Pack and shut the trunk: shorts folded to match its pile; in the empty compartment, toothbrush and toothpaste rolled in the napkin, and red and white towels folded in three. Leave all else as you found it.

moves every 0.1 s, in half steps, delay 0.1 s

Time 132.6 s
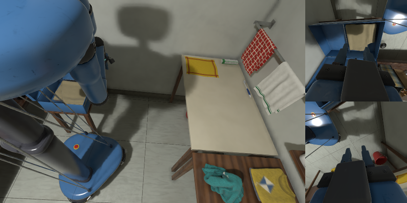C554 R448693444504599510535489593034e454661362 L392697459498599515466514407050e357662382

B483458428
B484459431
B486462436
B487467444
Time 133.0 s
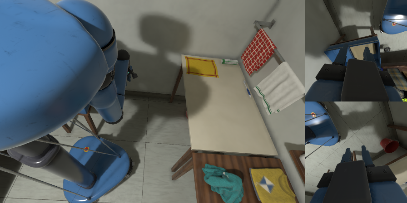C554 R481693421505599509552489585034e469661344 L429697447501599515448514415050e378662379

B489472452
B492479464
B496486476
B498494488
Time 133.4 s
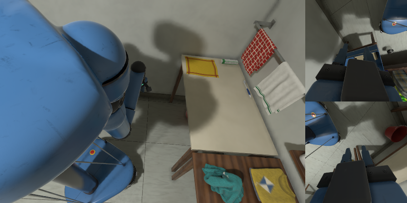C554 R502693402506599509563489577034e481661325 L453696435503599515438514423050e395662374

B501499496
B504501497
B507501494
B510501491
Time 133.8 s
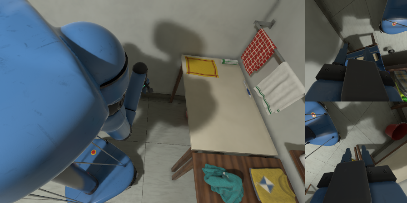C554 R504693402507599508564489576034e483661324 L456697435504599515436514424050e399662375

B513502488
B516502485
B519502481
B521503479
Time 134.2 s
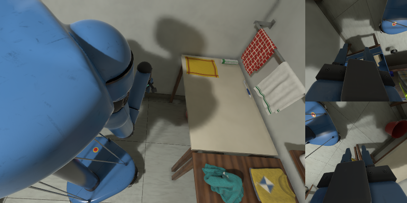C554 R510693403507599508567489573034e485661326 L464696439504599515433514427050e402662380

B524504476
B526504474
B529504471
B531504469
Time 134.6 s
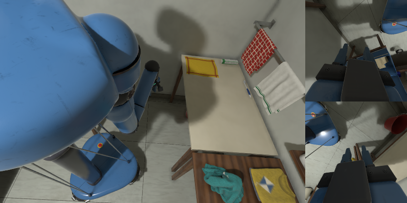C554 R523693407508599507574489567034e491661333 L480696447506599514427514433050e415662394

B533504468
B534505466
B536505464
B537505463
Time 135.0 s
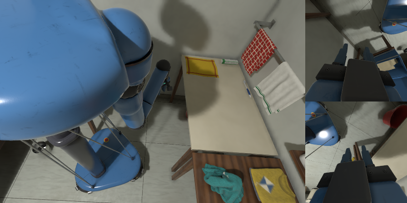C554 R539693410509599506580489559034e499661339 L500697454507599514420514442050e430662409

B538505463
B539505461
B540505460
B539505461
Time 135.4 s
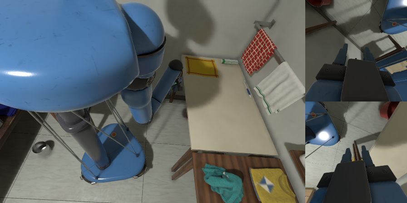C554 R555693411509599505586489550034e507661344 L521697458508599513414514450050e443662419

B539505461
B539505461
B539505462
B538505462
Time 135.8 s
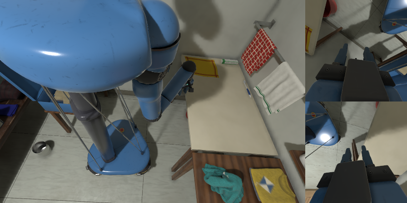C554 R575693410510599504592489538034e520661351 L548697461510599511408514462050e469662434

B537505463
B536505465
B535504466
B532504467
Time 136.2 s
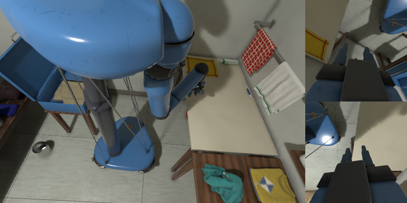C554 R590693407510599503595489528034e528661353 L568697461511599510405514472050e484662441

B530504469
B528504472
B526504474
B524504476
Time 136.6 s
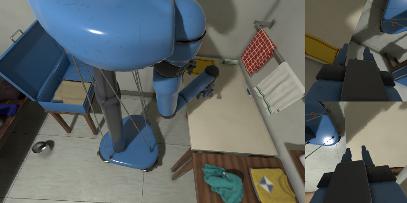C554 R603693403510599502598489519034e537661355 L587697459512599509403514481050e502662447

B521503479
B518503482
B516502485
B513502488
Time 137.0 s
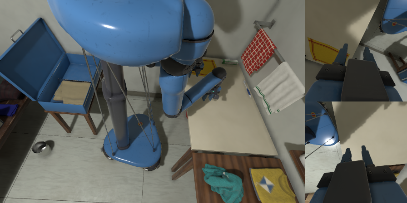C554 R613693400511599501599489513034e544661357 L600697457513599508402514487050e516662451

B509501491
B506501494
B503501497
B502502498
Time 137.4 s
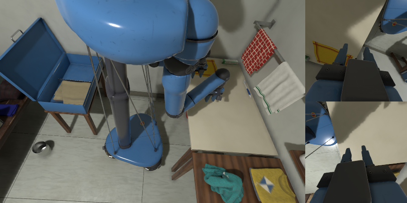C554 R616693399511599501599489511034e546661357 L604697456513599508402514489050e520662452

B504505498
B509509496
B513514493
B518519491
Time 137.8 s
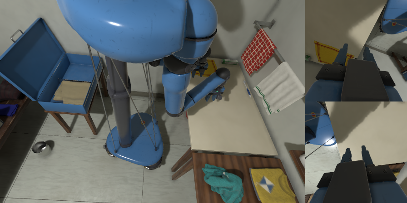C554 R617692400511599501599489510034e547661359 L606696457513599508401514490050e522662454

B522524489
B525527487
B528530486
B531534485
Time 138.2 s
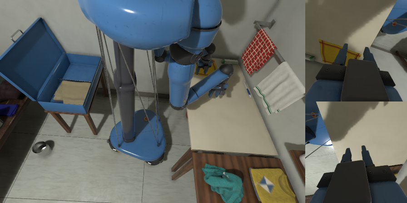C554 R626693411511599501599489505034e555661373 L618696469513599508401514494050e534662469

B534536483
B536538482
B537539481
B538540481
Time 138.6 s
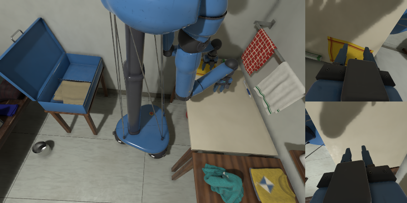C554 R639693424511599500599489500034e565661390 L633697482514599507401514500050e550662487

B538540481
B538540481
B537540481
B535538482
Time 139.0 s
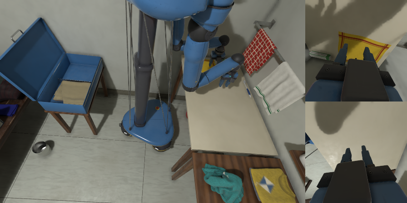C554 R653693437511599499599489494034e577661408 L651697495514599506401514506050e568662505

B534536483
B532533484
B529531485
B525527487
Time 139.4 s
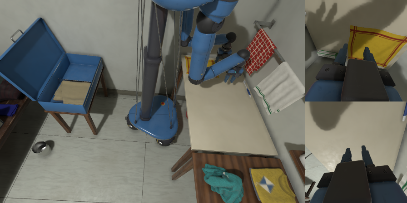C554 R664693446511599499599489489034e586661419 L665697505514599505401514510050e580662517

B522524489
B518520491
B514515493
B509510495
